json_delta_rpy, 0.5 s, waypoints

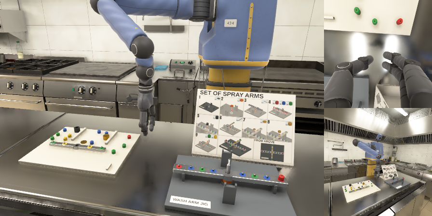R 661 -427 108, 0 0 -100, -100 3 0, 24, tips 0 -24 177, 15 23 179, -15 22 178. Base. Camera 1563 -193 565, -92 -17 -36, -18 98 0

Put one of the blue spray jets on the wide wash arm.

{"arm": {"position": {"x": -39.5, "y": -118.9, "z": -20.0}, "rotation": {"roll": -0.3, "pitch": 0.0, "yaw": -0.4}, "thumb": {"thumb_x": 0.0, "thumb_y": -0.3, "thumb_z": 0.0}, "index": {"index_x": 0.0, "index_y": 0.1, "index_z": -0.1}, "middle": {"middle_x": 0.0, "middle_y": 0.1, "middle_z": 0.0}}, "base": {"forward": 0.1, "left": 0.5, "turn_left": 0.0}}
